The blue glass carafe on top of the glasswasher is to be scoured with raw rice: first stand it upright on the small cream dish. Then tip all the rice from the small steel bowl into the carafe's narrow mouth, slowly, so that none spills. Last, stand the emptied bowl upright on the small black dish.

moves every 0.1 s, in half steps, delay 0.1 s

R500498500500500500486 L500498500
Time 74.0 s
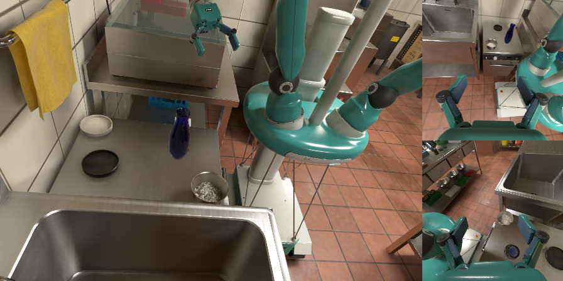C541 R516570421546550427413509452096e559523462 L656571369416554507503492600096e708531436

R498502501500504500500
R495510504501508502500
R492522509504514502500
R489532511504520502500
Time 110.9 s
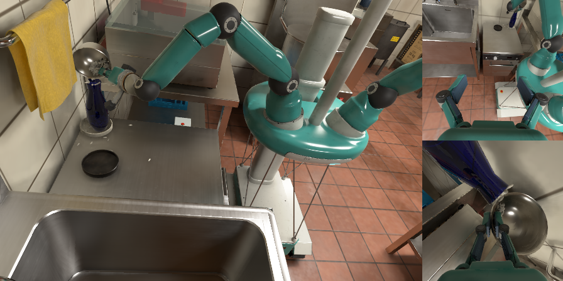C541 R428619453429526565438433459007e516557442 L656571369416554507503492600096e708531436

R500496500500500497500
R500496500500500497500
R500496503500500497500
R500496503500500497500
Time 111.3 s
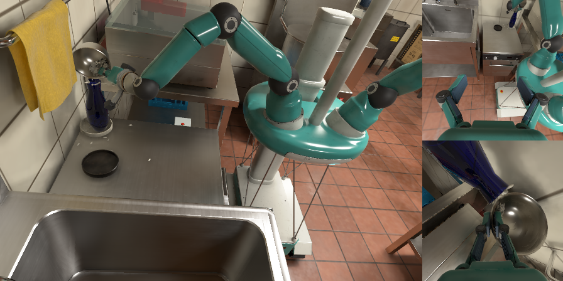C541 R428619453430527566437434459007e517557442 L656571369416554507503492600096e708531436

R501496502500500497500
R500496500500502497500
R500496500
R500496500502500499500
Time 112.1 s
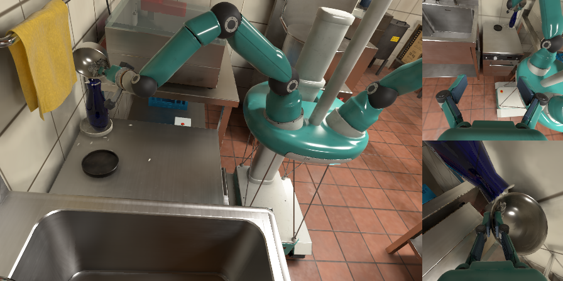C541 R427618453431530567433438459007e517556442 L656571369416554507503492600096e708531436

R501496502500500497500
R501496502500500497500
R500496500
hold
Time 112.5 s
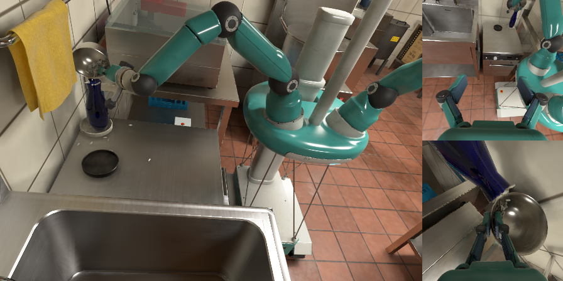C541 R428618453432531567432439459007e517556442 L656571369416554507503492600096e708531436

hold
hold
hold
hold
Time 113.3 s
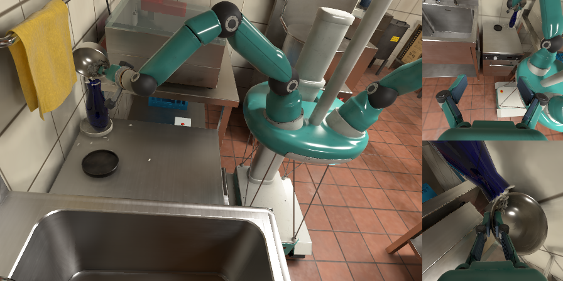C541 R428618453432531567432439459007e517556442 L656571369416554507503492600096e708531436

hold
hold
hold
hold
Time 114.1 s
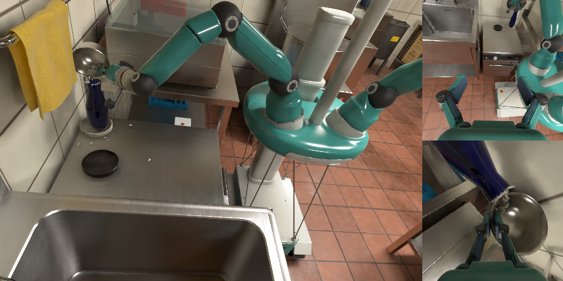C541 R428618453432531567432439459007e517556442 L656571369416554507503492600096e708531436

hold
hold
hold
hold
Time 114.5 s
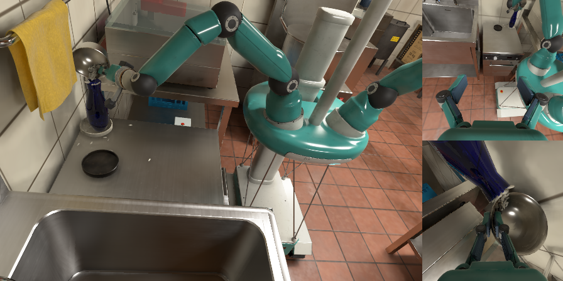C541 R428618453432531567432439459007e517556442 L656571369416554507503492600096e708531436

hold
hold
hold
hold
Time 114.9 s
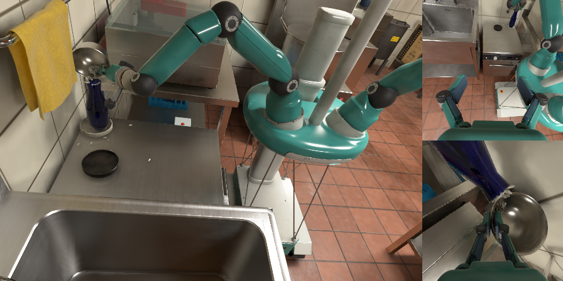C541 R428618453432531567432439459007e517556442 L656571369416554507503492600096e708531436

hold
hold
hold
hold
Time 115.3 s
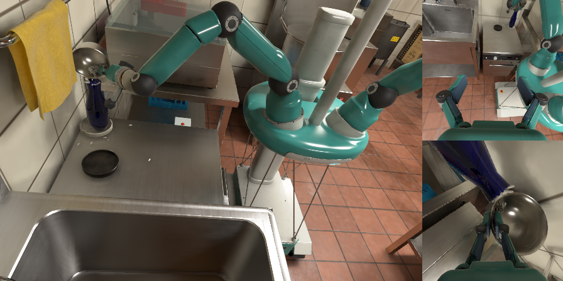C541 R428618453432531567432439459007e517556442 L656571369416554507503492600096e708531436

hold
hold
R500498500500500497500
hold
R500496500500502497500
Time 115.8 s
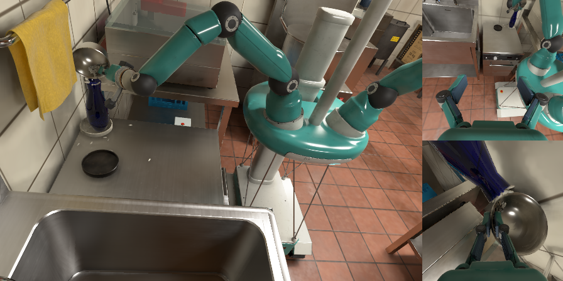C541 R428618453433532567431440459007e517556442 L656571369416554507503492600096e708531436

hold
R501496502500500497500
R501496502500500497500
R501496502500500497500
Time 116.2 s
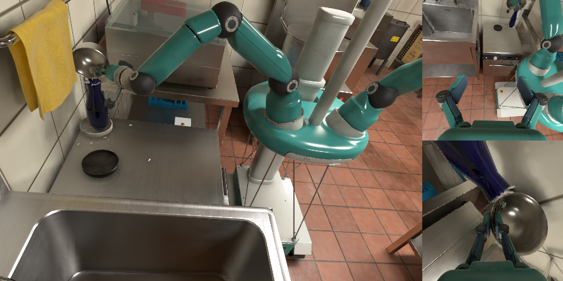C541 R428618453434533567430442459007e517556442 L656571369416554507503492600096e708531436

R500496500500500497500
R500496500500500497500
R500496500500500497500
R501496502500502497500
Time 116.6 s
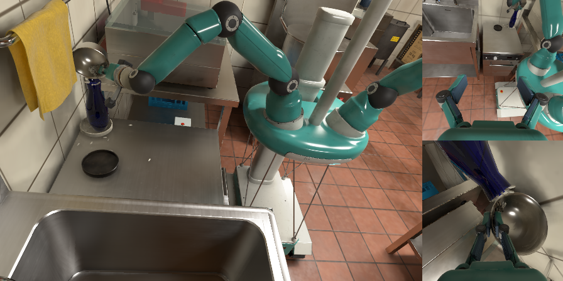C541 R428618453434534567428443459007e517556442 L656571369416554507503492600096e708531436

R501496502500502497500
R500496500503500498500
R500496500503500498500
R501496502500500497500
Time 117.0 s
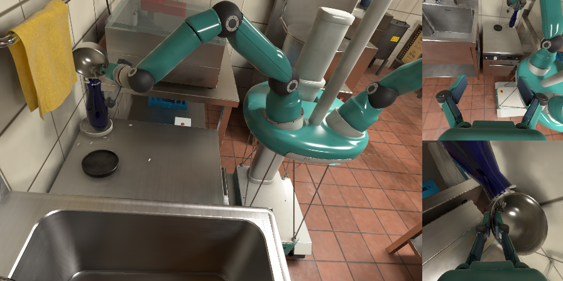C541 R428617453436535568427446459007e517556442 L656571369416554507503492600096e708531436

R501496502500500497500
R501496502500500497500
R502496499500500497500
R502496499500502497500
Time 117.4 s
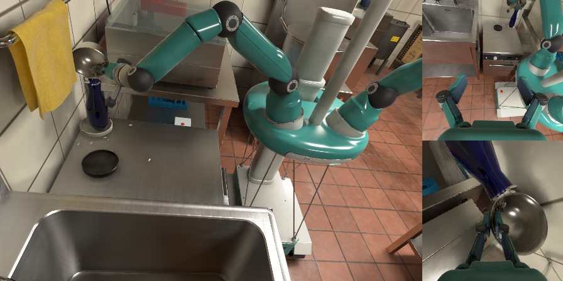C541 R428617453437536568426447459007e517556442 L656571369416554507503492600096e708531436

R501496502500502497500
R501496502500500497500
R501496502500500497500
R500496500502500496500
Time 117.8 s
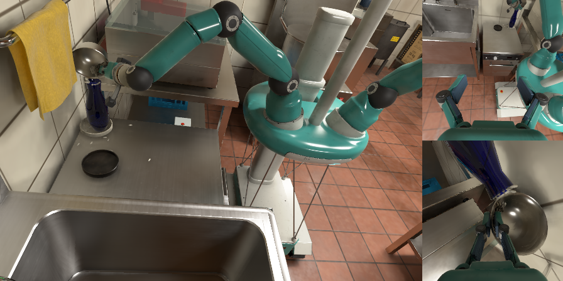C541 R428617453438538569424449459007e518555442 L656571369416554507503492600096e708531436

R500496500
R500496500500500497500
R501496502500500497500
R501496502500502497500
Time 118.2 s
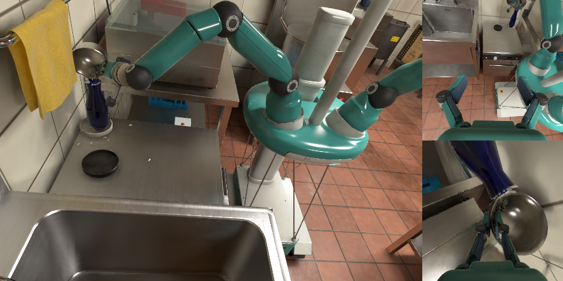C541 R428616453439539569423452459007e517556442 L656571369416554507503492600096e708531436

hold
R502496499500500497500
R502496499502500496500
R501494502
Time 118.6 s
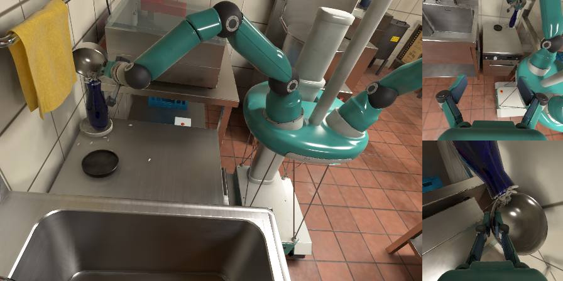C541 R429616452440540570422454459007e517556441 L656571369416554507503492600096e708531436

R501496502500500497500
R501496502500500497500
hold
R500496500502502496500
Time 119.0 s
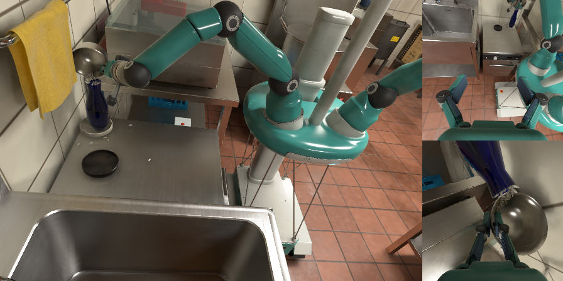C541 R429616453441541570420455459007e518556442 L656571369416554507503492600096e708531436

hold
R500496500500500497500
R503496500500500497500
hold
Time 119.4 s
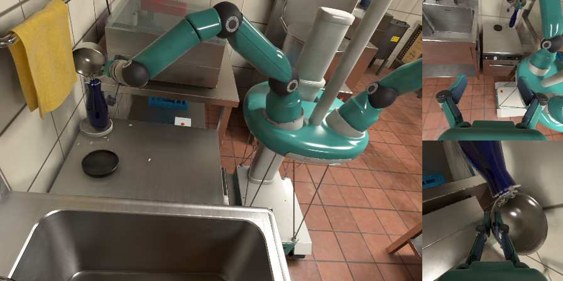C541 R429616452443542571419458459007e517556441 L656571369416554507503492600096e708531436

R500496500500500497500
R500496500502500496500
hold
R500496500500500497500
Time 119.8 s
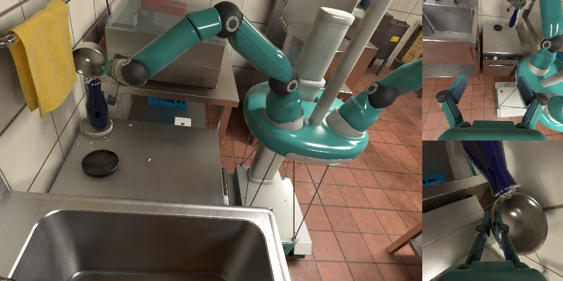C541 R429615452444543571418460459007e517556441 L656571369416554507503492600096e708531436

hold
R501496502500502497500
R501496502502502496500
R503496500502500496500
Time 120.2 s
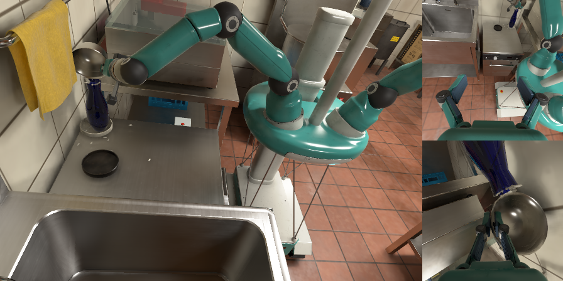C541 R429615452445544572417462460007e517556441 L656571369416554507503492600096e708531436

R503496500502500496500
R503494500
R500496500500502497500
R500494500500502497500
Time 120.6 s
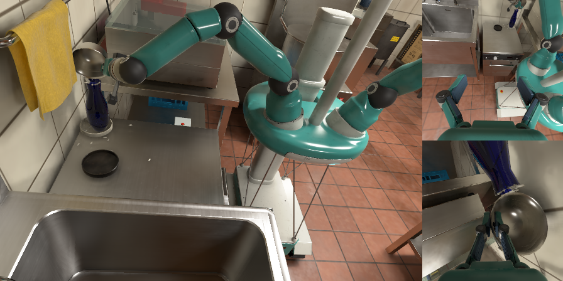C541 R430615452447544572416465459007e517557441 L656571369416554507503492600096e708531436

R500496500502500496500
R503496500502500496500
R503496500502500496500
R501494502502500496500
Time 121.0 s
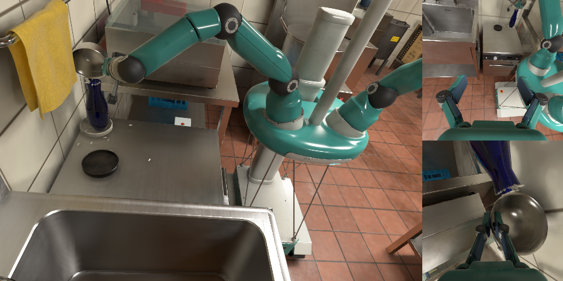C541 R430614452449545573414468459007e517557441 L656571369416554507503492600096e708531436

R500494500500502497500
R500496500499502496500
R503498500501500494500
R503496500502500496500
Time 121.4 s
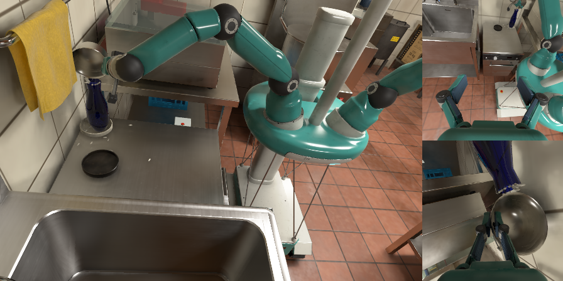C541 R430614452451547573413471460007e517557440 L656571369416554507503492600096e708531436

hold
R500496500500500497500
R501496502502500496500
R501496502502502496500
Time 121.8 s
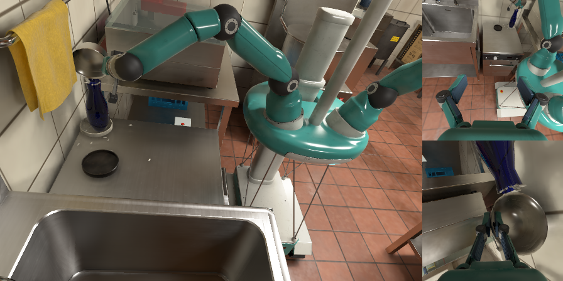C541 R430614452452547574412474460007e517557440 L656571369416554507503492600096e708531436

R503496500502502496500
hold
R500494500500500497500
R500494500502500496500
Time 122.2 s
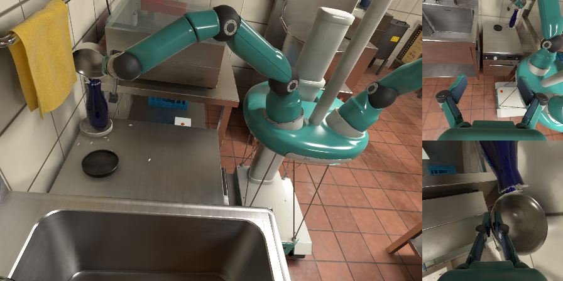C541 R431613452454548575411477460007e516558440 L656571369416554507503492600096e708531436

R502496499504500499500
R502498499506500501500
R502498499506502501500
R502496499506502498500
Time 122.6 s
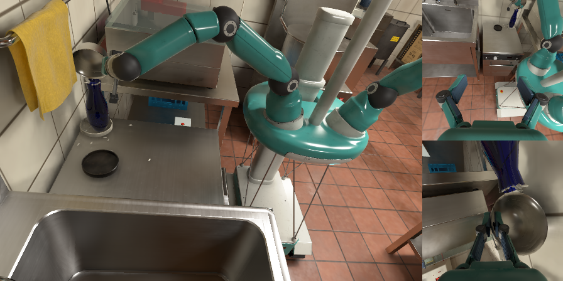C541 R431613452455546576411479460007e516559439 L656571369416554507503492600096e708531436

R502496499506500498500
R500498500506500501500
R500498500506500501500
R500498497506500501500
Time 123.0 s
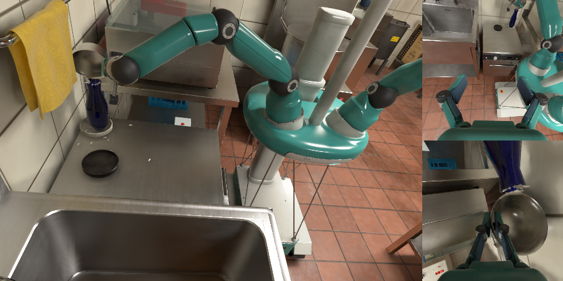C541 R431613451455543578411481459007e515561438 L656571369416554507503492600096e708531436

R500496497506500501500
R502496499506500501500
R502496499504500499500
R502498499504500499500
